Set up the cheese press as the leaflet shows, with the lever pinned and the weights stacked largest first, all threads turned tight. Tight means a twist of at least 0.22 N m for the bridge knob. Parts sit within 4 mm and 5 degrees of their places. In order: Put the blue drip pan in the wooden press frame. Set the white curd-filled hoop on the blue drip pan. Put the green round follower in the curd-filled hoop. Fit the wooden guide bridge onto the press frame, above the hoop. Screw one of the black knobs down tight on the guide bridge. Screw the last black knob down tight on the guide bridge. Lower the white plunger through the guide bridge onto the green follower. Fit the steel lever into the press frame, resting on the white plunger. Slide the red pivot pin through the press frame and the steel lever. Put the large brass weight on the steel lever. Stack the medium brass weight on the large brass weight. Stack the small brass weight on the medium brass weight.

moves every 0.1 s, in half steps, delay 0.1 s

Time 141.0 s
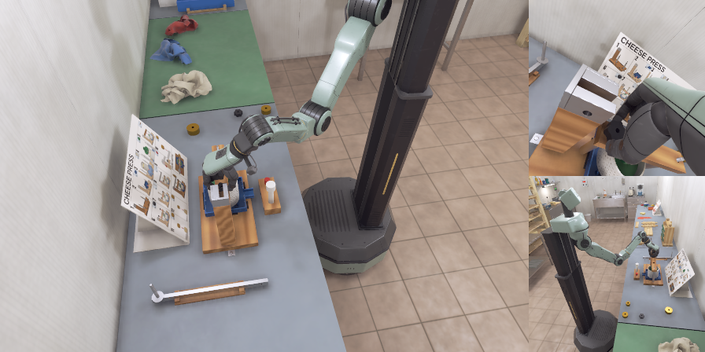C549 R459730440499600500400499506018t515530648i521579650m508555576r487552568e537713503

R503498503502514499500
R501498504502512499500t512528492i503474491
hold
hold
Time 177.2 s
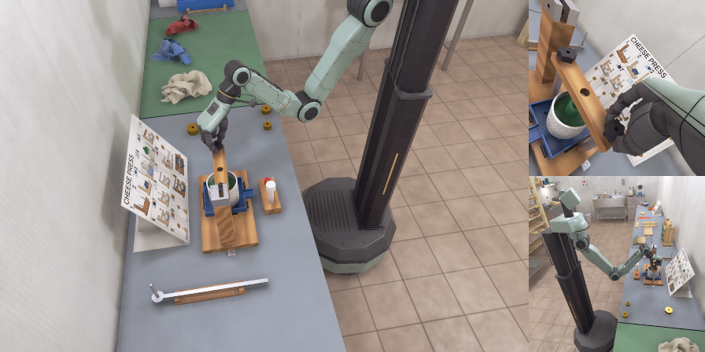C549 R451729489499600500422499438010t505536649i535575650m508554584r487550574e532727538

Rt514507498i491494498
Rt513508498i492493498
Rt511510498
Rt506501500i496500500
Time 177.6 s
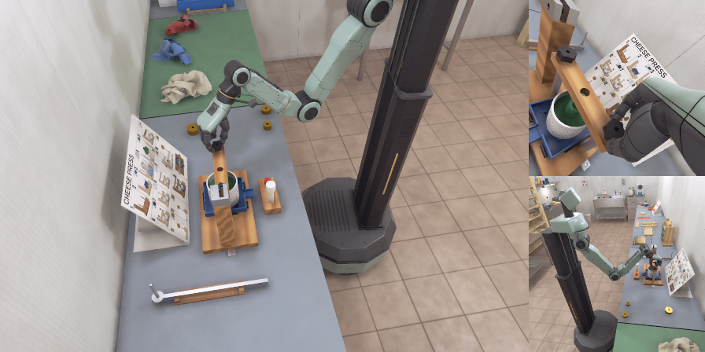C549 R451729489499600500422499438017t518531649i522580650m508554584r487550574e532728538

Rt504499499i498502500
Rt503497499i499504500
Rt498497499i502503499
Rt489500500i510500500
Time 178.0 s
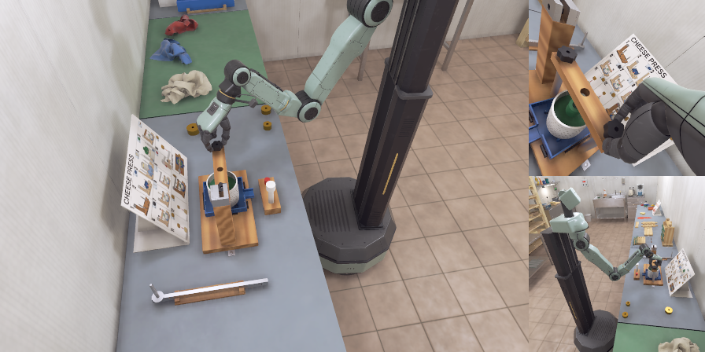C549 R451729489499600500422499438021t522529648i520584650m508554584r487550574e532727538

Rt482505500i517495500
Rt481510500i518491500
Rt489510500i511490500
Rt498511500i501491499
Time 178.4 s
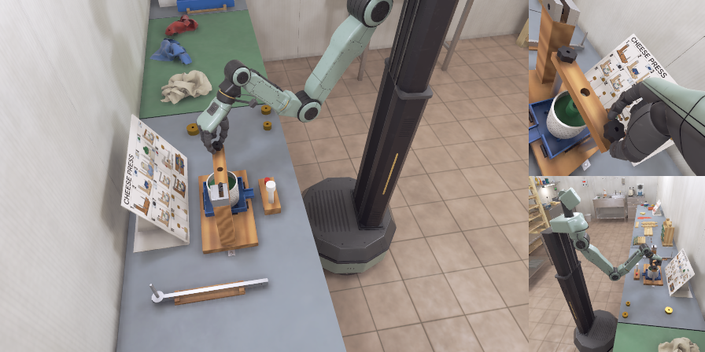C549 R451729489499600500421499438010t500536648i541576650m508554584r487550574e532727538

Rt505510499i495490498
Rt508510499i494491498
Rt508506500i495494499
Rt509505500i495495498
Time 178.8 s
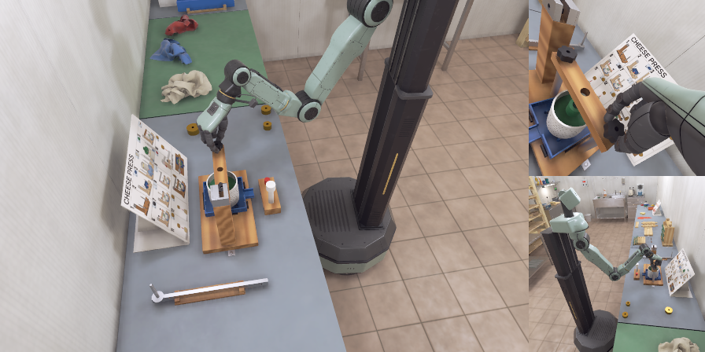C549 R451729489499600500421499438005t501539648i538572650m508554584r487550574e532728538

Rt511505500i494496498
Rt512505499i492496498
Rt513505498i491496497
Rt514506497i491495497
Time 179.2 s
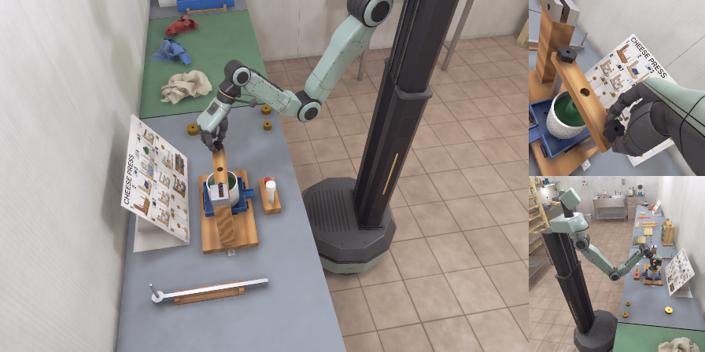C549 R451729489499600500422499438011t507535649i533577651m508554584r487550574e532727538

Rt514508498i492493498
Rt512509498i493492498
Rt510510498
Rt505500500i498501500
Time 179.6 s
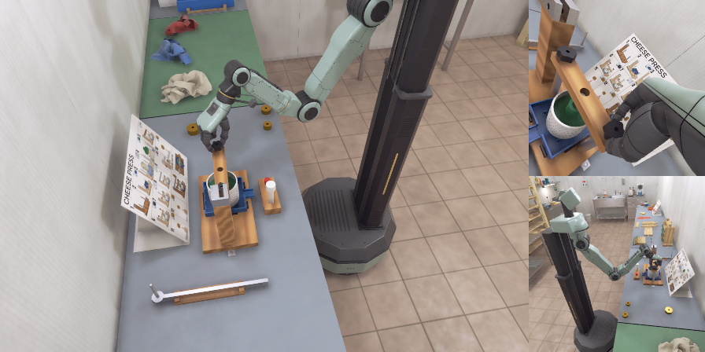C549 R451729489499600500422499438017t519531649i521581650m508554584r487550574e532728538

Rt503497499i499504500
Rt501497499
Rt492498499i506501499
Rt484503500i515497500
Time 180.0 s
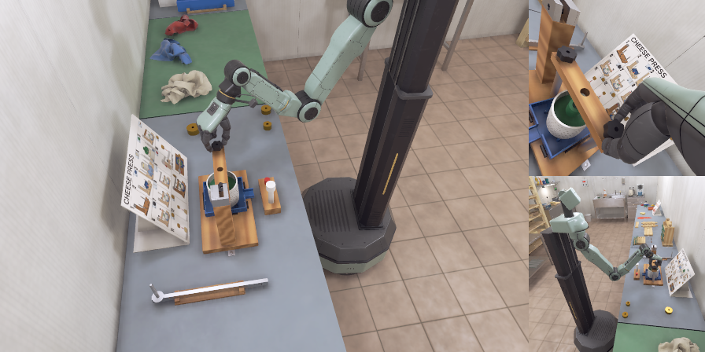C549 R451729489499600500422499438021t522528648i520584650m508554584r487550574e532727538

Rt480508500i519492500
Rt485511500i514490500
Rt494511500i505491499
Rt503510500i497491499
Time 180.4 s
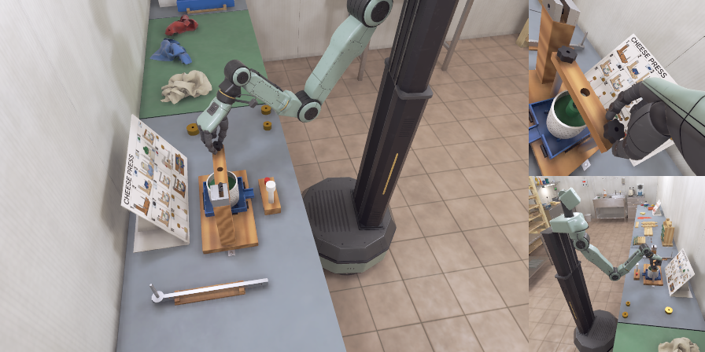C549 R451729489499600500421499438007t499538648i541574650m508554584r487550574e532727538

Rt508510499i494491498
Rt509507500
Rt509506500i495494498
Rt510505500i494495498
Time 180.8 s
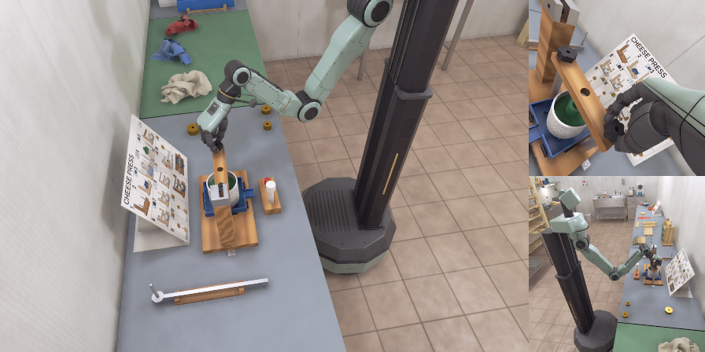C549 R451729489499600500421499438005t502539649i538572650m508554584r487550574e532727538

Rt511505499i492496498
Rt513505498i492496497
Rt514505498i491495497
Rt514507498i491494498
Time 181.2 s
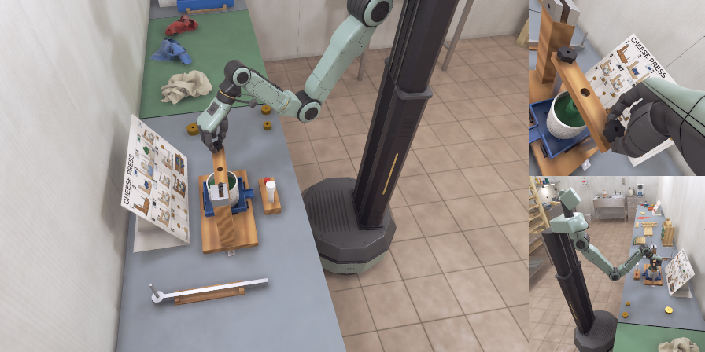C549 R451729489499600500422499438012t508534649i531577650m508554584r487550574e532728538

Rt513508498i492493498
Rt511510497
Rt506501500i497500500
Rt504498500i499503500
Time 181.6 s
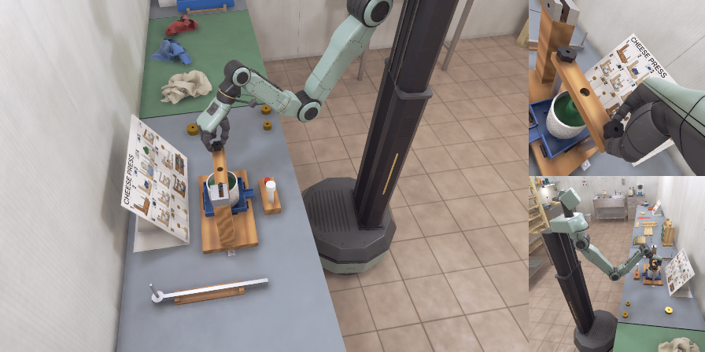C549 R451729489499600500421499438017t520531649i521580650m508554584r487550574e532728538

Rt502497500i499504500
Rt496498499i503502499
Rt487501500i511499500
Rt481506500i518494500
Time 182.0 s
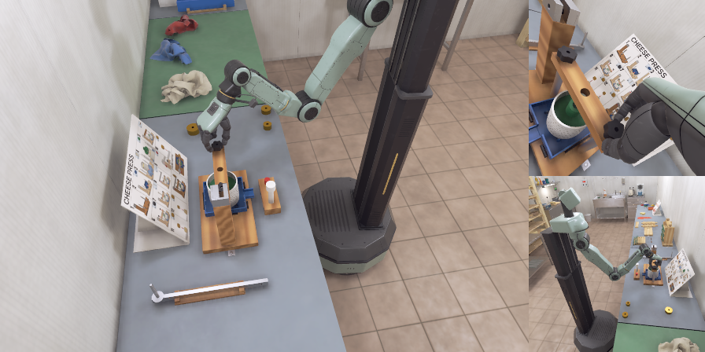C549 R451729489499600500421499438022t519528648i523584650m508554584r487550574e532727538

Rt482510500i517491500
Rt491511499i509490499
Rt500510499i500491499
Rt506510499i494490498
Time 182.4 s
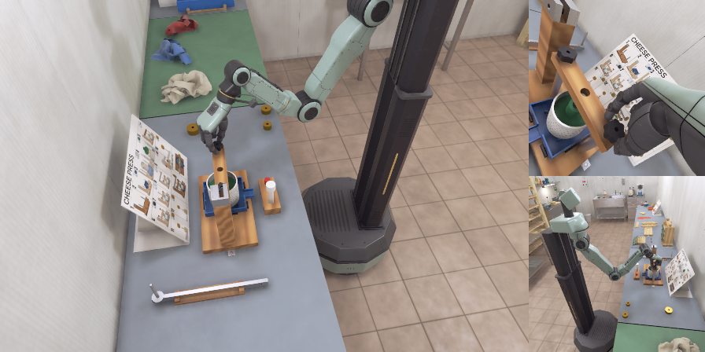C549 R451729489499600500421499438006t500538648i541572650m508554584r487550574e532727538

Rt508510499i494491498
Rt509506500i495494499
Rt510505500i495495498
Rt511505500i493496498
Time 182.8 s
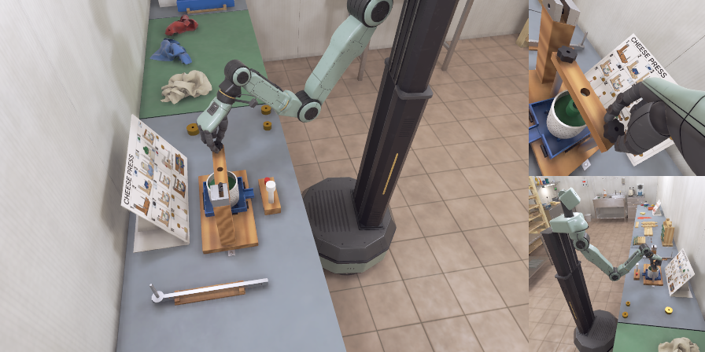C549 R451729489499600500421499438005t502538648i538572650m508554584r487550574e532727538

Rt512505499i492496498
Rt513505498i491496498
Rt514506498i491495498
Rt513508497i491493497
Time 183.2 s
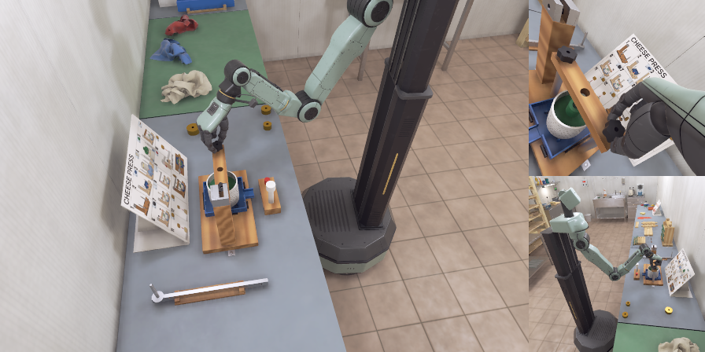C549 R451729489499600500422499438015t512532649i528579651m508554584r487550574e532727538

Rt512510498
Ri497491498
Rt504499500i498502500
Rt503497499i499504500
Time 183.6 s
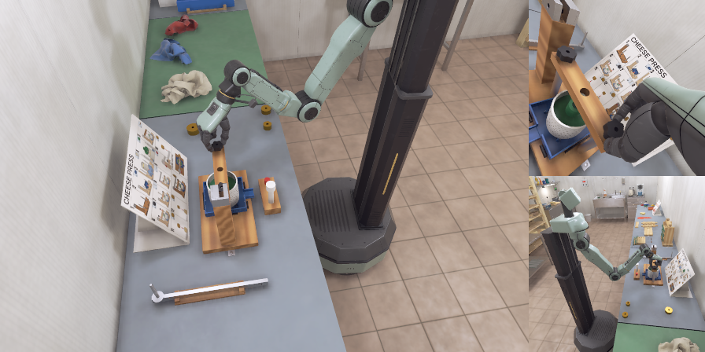C549 R451729489499600500422499438018t520531649i521581650m508554584r487550574e532728538

Rt500497499i501503499
R500500500t491499500i508501500
Rt483504500i516496500
Rt480509500i518492500
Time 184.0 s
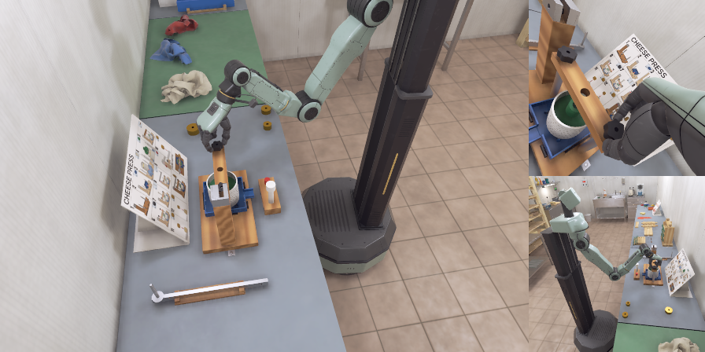C549 R451729489499600500421499438021t516528649i526584650m508554584r487550574e532727538

Rt487510500i512490500
Rt496511499i503491499
Rt504510499i496491498
Rt508510499i494491498
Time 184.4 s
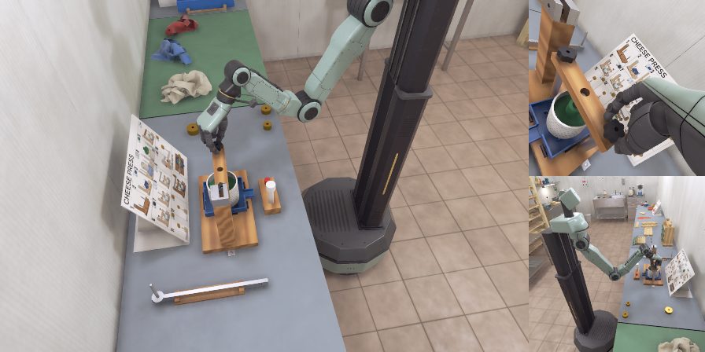C549 R451729489499600500421499438004t500539648i540572649m508554584r487550574e532727538

Rt509506500i495494499
Rt509505500i495494498
Rt510505500i494495498
Rt511505499i492496498
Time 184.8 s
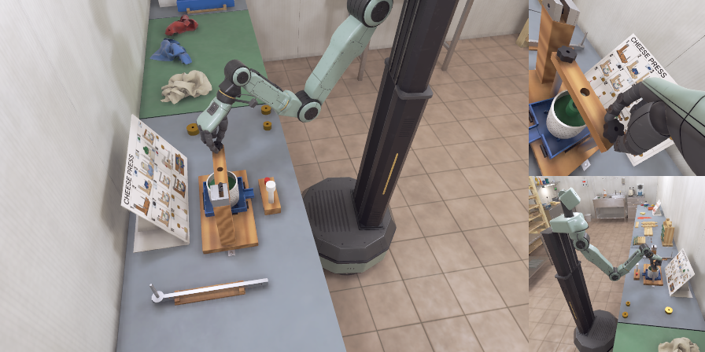C549 R451729489499600500421499438006t503538649i538573650m508554584r487550574e532727538

Rt513505499i491496498
Rt514506498i491495498
Rt514507498i491493498
Rt513509497i493492497
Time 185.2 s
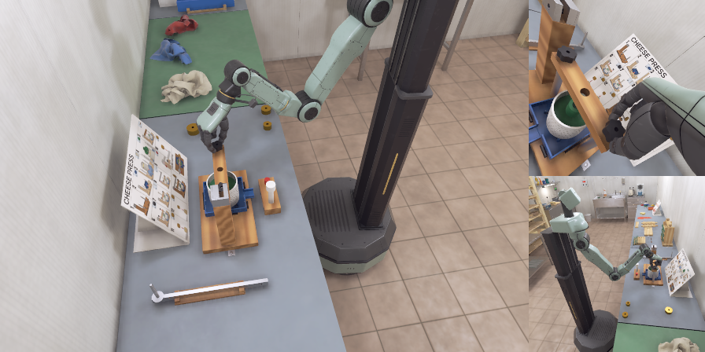C549 R451729489499600500422499438015t512532649i527579651m508554584r487550574e532727538

hold
Rt505501499i497501499
Rt503497500i498503500
Rt502497500i499504500
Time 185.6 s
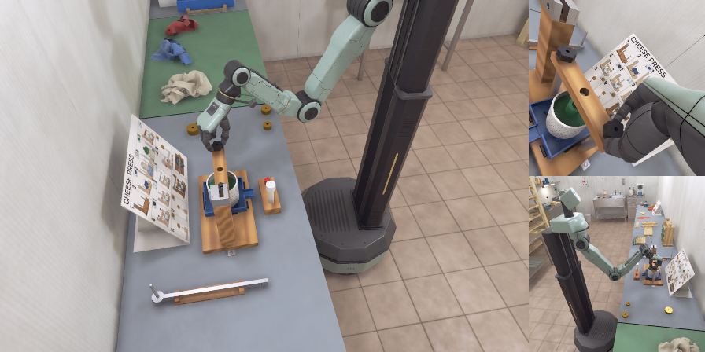C549 R451729489499600500422499438018t521530649i520582650m508554584r487550574e532728538

Rt495498500i505502500
Rt486502500i514498500
Rt480507500i518493500
Rt483510500i516490500
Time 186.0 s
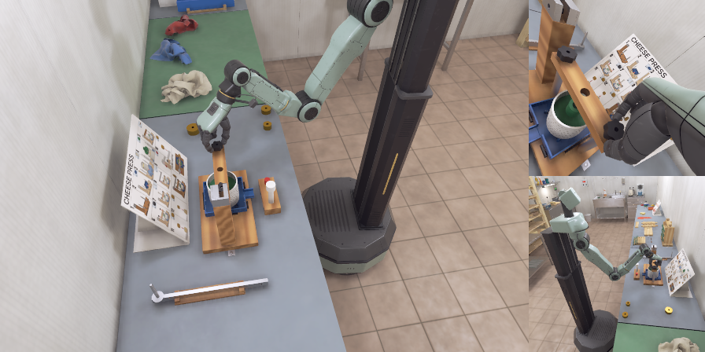C549 R451729489499600500421499438019t508530649i534582650m508554584r487550574e532727538

Rt492511499i507491499
Rt502510499i499491499
Rt507510499i494490498
Rt509507500i494493499
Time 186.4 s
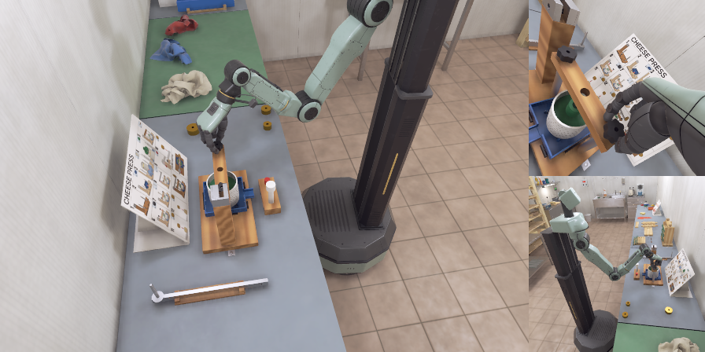C549 R451729489499600500421499438004t501540648i540571650m508554584r487550574e532727538

Rt509506500i495494498
Rt509505500i494495498
R500502500t511505499i493496498
Rt512505499i491496498
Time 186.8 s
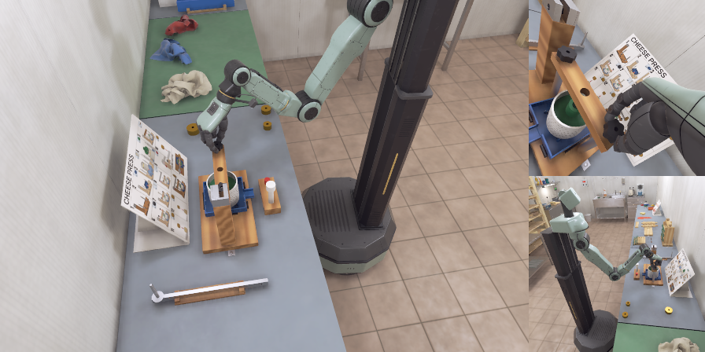C549 R451729489499600500422499438007t503537649i537574650m508554584r487550574e532728538

Rt514505498i491495497
Rt514506498i491494497
Rt513508498i492492498
Rt511509498
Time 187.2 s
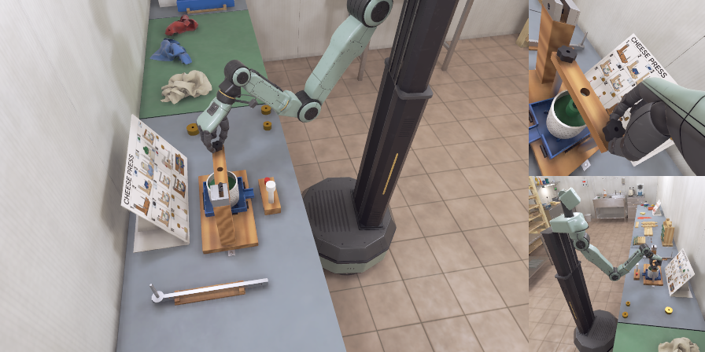C549 R451729489499600500422499438016t514532649i525580650m508554584r487550574e532728538

Rt506501500i496500500
Rt504498499i498502499
Rt503497499i499504499
Rt498497499i502502499
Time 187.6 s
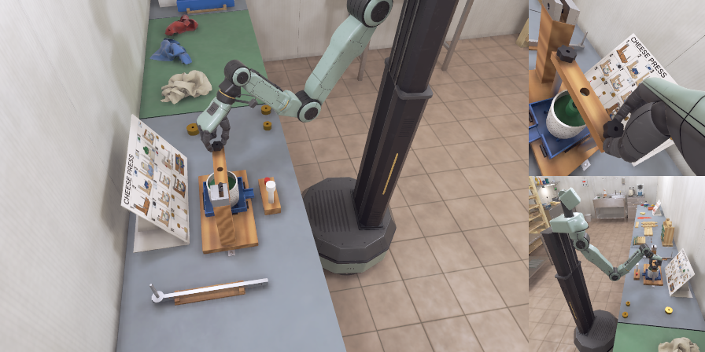C549 R451729489499600500422499438020t522529648i520583650m508554584r487550574e532728538

Rt489500500i510500500
Rt482505500i517495500
Rt481510500i518491500
Rt489510500i511490500
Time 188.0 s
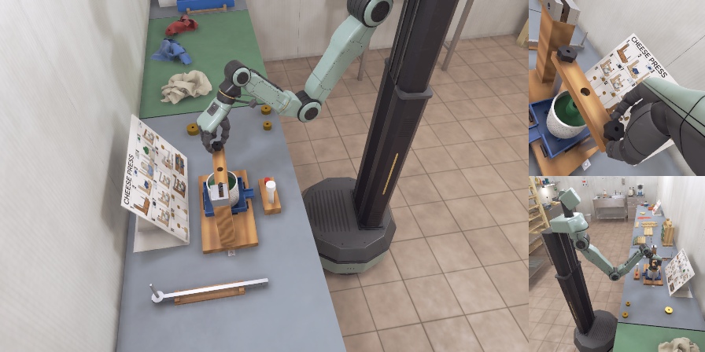C549 R451729489499600500421499438018t507530648i535582650m508554584r487550574e532728538

Rt498510500i501491500
Rt505510500i495490499
Rt508510499i494491498
Rt508506500i495494498
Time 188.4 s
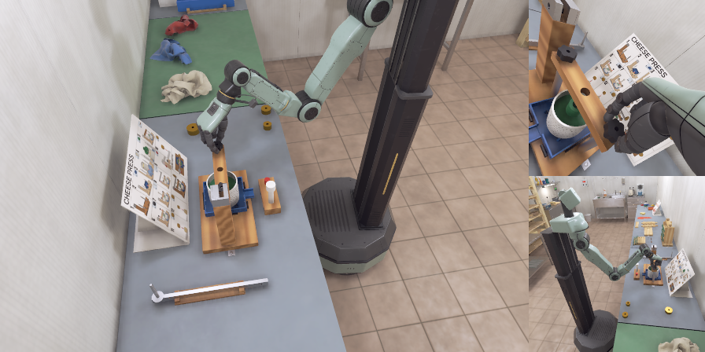C549 R451729489499600500421499438004t501539649i539572650m508554584r487550574e532728538

Rt509505500i494494498
Rt510505499i493495497
Rt512505498i493496497
Rt513505498i491495497
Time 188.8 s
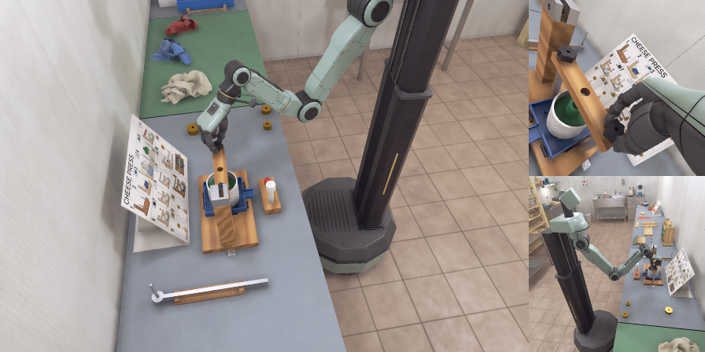C549 R451729489499600500422499438010t506536649i534576650m508554584r487550574e532728538

Rt514506498i491494498
Rt513507498i491493498
Rt512509498i493492498
Rt510510498
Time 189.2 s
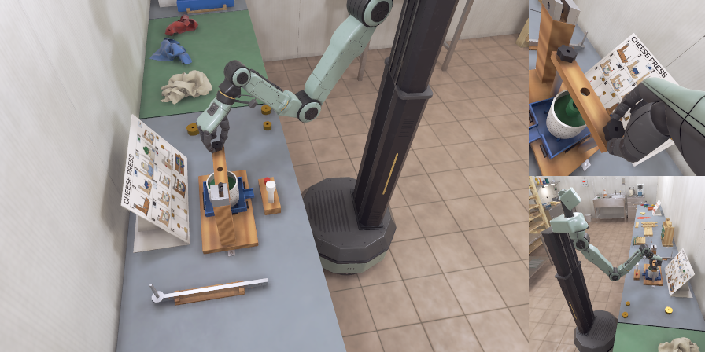C549 R451729489499600500422499438016t516531649i523580650m508554584r487550574e532728538

Rt505500500i498501500
Rt502497500i499504500
Rt500497499
Rt493498499i507501499
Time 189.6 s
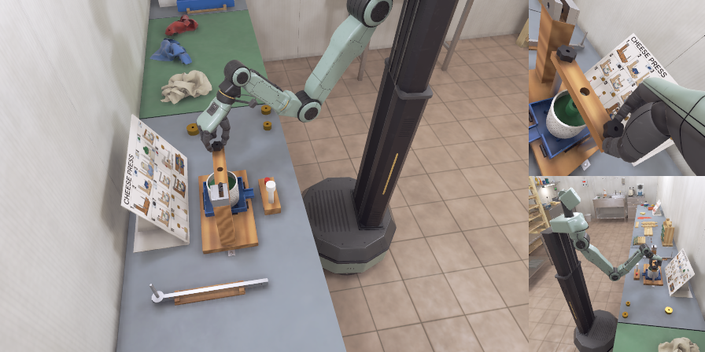C549 R451729489499600500422499438020t522529649i520583650m508554584r487550574e532728538

Rt484503500i515497500
Rt480508500i519492500
Rt485510500i514490500
Rt494510499i505491499
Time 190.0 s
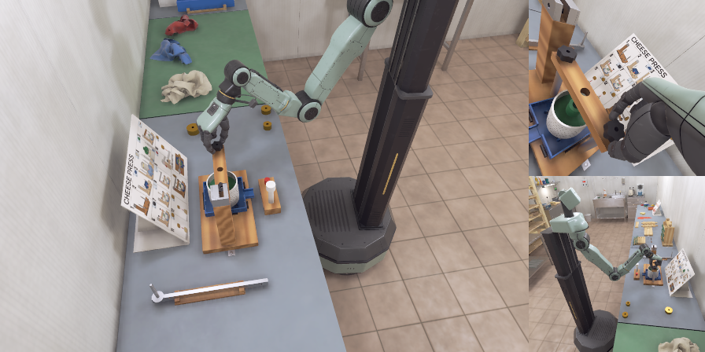C549 R451729489499600500421499438015t503532649i538579651m508554584r487550574e532728538

Rt503510499i497491498
Rt507510500i494491498
Rt509507500
Rt509505500i495494499
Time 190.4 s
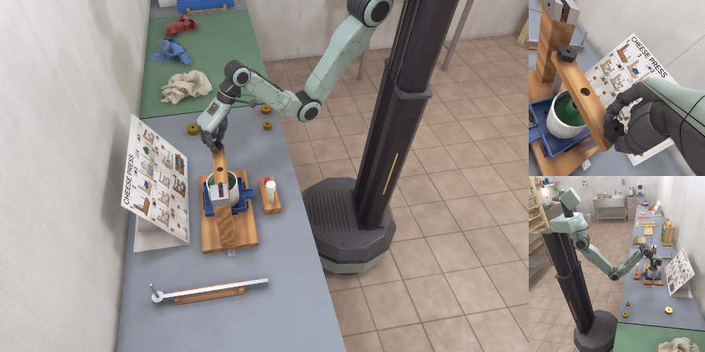C549 R451729489499600500421499438004t501540648i539572650m508554584r487550574e532728538

Rt510505499i494495498
Rt511504499i492495498
Rt512505498i491496497
Rt514506498i491495497
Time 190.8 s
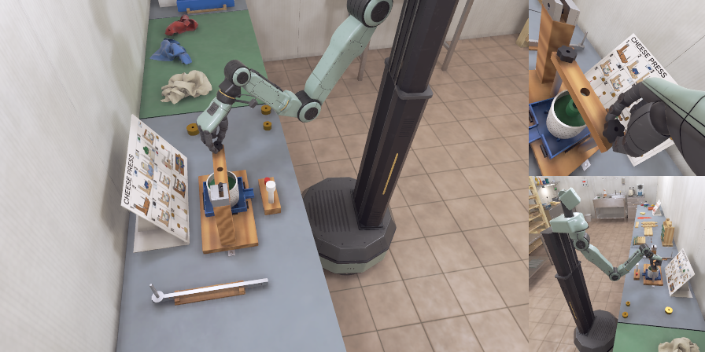C549 R451729489499600500422499438010t506535649i534576651m508554584r487550574e532728538

Rt514507498i491494497
Rt513508498i492492498
Rt511510498
Rt505501500i497500500
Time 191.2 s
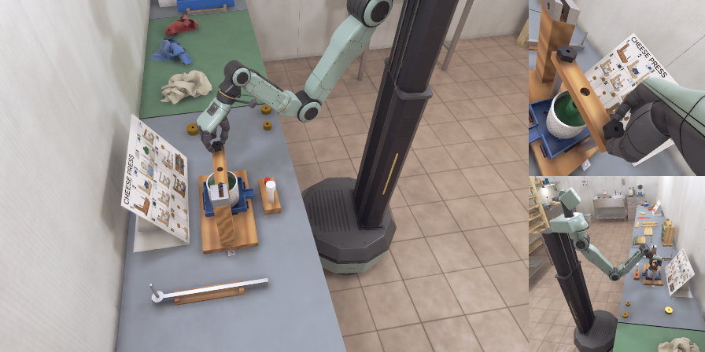C549 R451729489499600500422499438017t518531649i522581650m508554584r487550574e532728538

Rt503498500i499502500
Rt502497500i499503500
Rt497497499i504502499
Rt488500499i512499499
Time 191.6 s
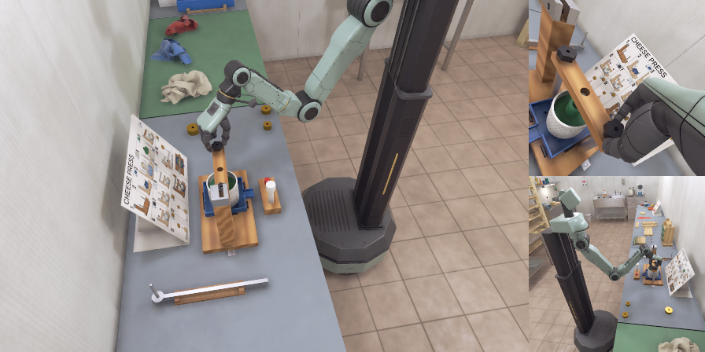C549 R451729489499600500421499438021t522529649i520584650m508554584r487550574e532728538

R500500500t481506500i518494500
Rt481510500i516491500
Rt490511500i509490500
Rt500510499i500491499
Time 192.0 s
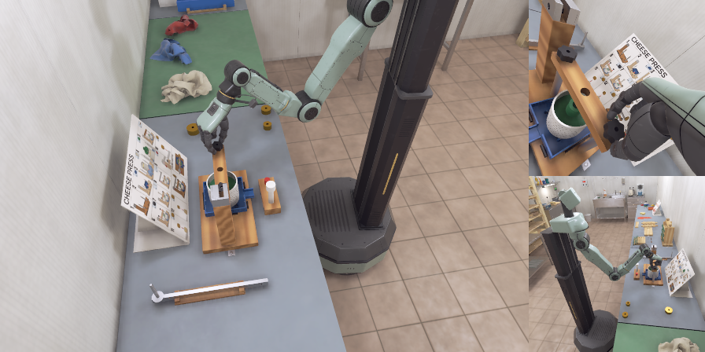C549 R451729489499600500421499438009t499536649i541575650m508554584r487550574e532728538

Rt507510499i495490498
Rt508509499i494491498
Rt509506500i495494498
Rt509505500i494495498
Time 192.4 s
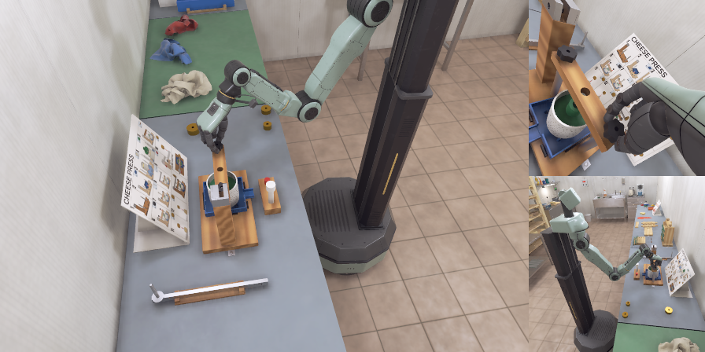C549 R451729489499600500421499438004t501539648i539572650m508554584r487550574e532728538

Rt511504500i493496498
Rt512504499i491496498
Rt514505498i491496497
Rt514506498i491494498
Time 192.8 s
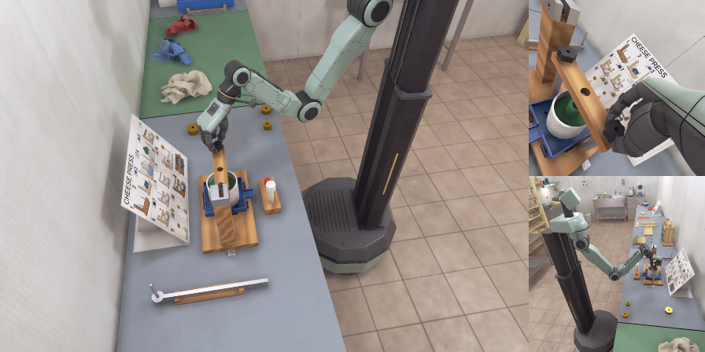C549 R451729489499600500422499438012t507534649i532577651m508554584r487550574e532728538

Rt514508498i492493498
Rt512509498i494492498
hold
Rt504499499i498501499
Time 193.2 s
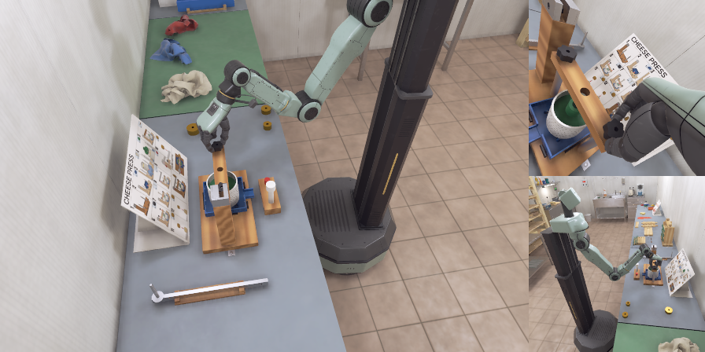C549 R451729489499600500421499438017t519531649i521581650m508554584r487550574e532728538

Rt503497499i499504499
Rt499497500i500503500
Rt491499500i508501500
Rt483504500i516496500
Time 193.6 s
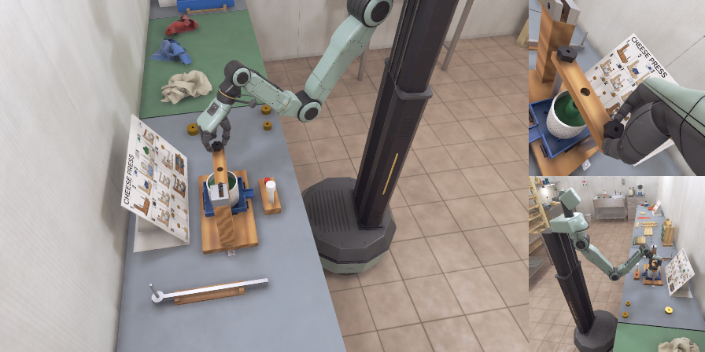C549 R451729489499600500421499438022t521528648i521584650m508554584r487550574e532728538

Rt480509500i518491500
Rt486510500i512490500
Rt496511499i503491499
Rt505510499i497491498
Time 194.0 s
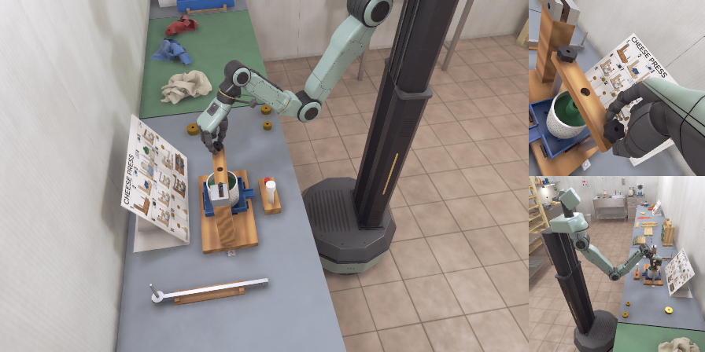C549 R451729489499600500421499438009t499536649i541575650m508554584r487550574e532728538

Rt508510499i494491498
Rt509506500i495494499
Rt509505500i495495499
Rt510504500i494495498
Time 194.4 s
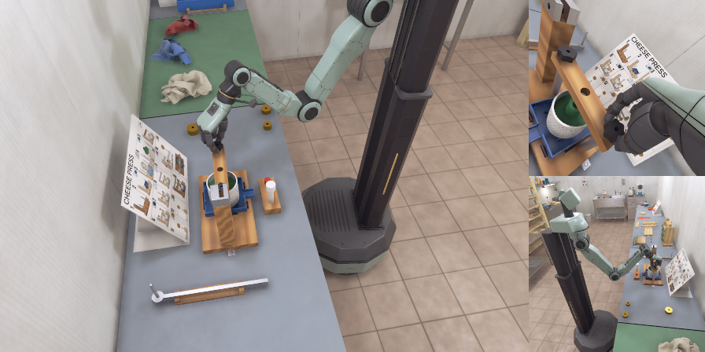C549 R451729489499600500421499438006t502539649i538573650m508554584r487550574e532728538

Rt511504499i492496498
Rt513505498i491496497
Rt514506498i491495497
Rt514507498i492493498
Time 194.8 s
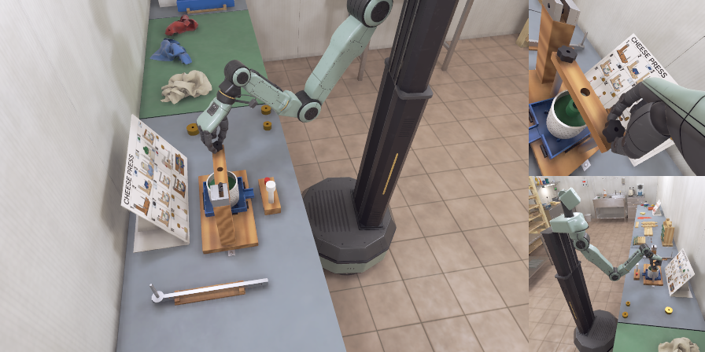C549 R451729489499600500422499438014t511533649i529579650m508554584r487550574e532728538

Rt513509498i493492498
hold
Rt505500500i497500500
Rt503497499i498503500
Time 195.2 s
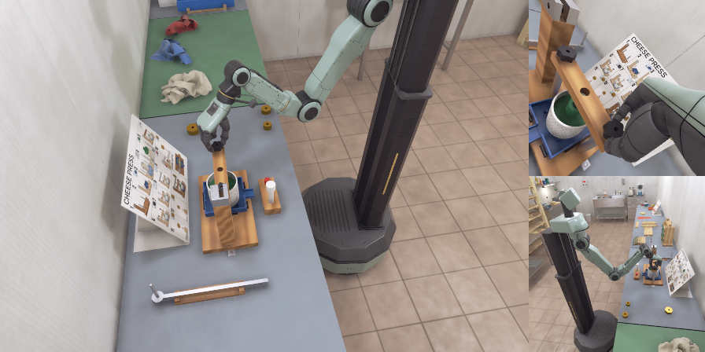C549 R451729489499600500421499438017t520531649i521581650m508554584r487550574e532728538

Rt502497499i499504499
Rt495498499i505502499
Rt486502500i514498500
Rt480507500i518493500
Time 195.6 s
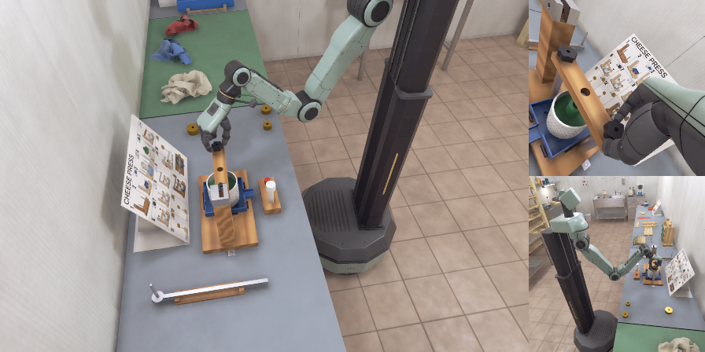C549 R451729489499600500421499438022t518528648i523584650m508554584r487550574e532728538

Rt483510500i516490500
Rt492511500i507491500
Rt502510500i499491499
Rt507510499i494490498
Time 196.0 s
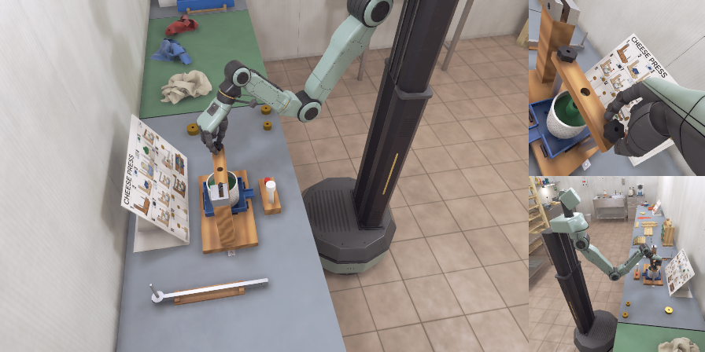C549 R451729489499600500421499438006t499538648i541574650m508554584r487550574e532728538

Rt509507500i494493498
hold
Rt509505500i494495498
Rt511505499i493496498
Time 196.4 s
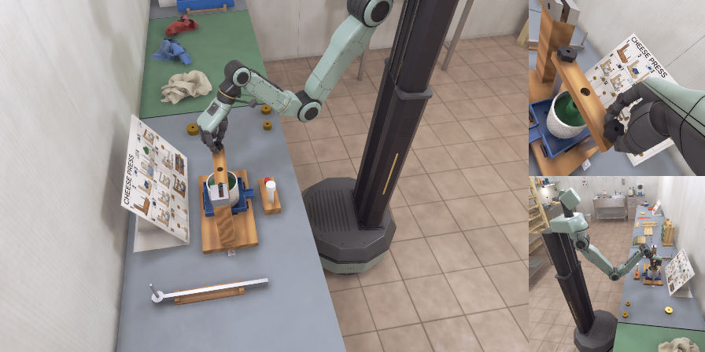C549 R451729489499600500421499438005t502539649i538572650m508554584r487550574e532728538

Rt513504499i492496498
Rt514505498i491495497
Rt514506498i491494498
Rt513508498i491493498
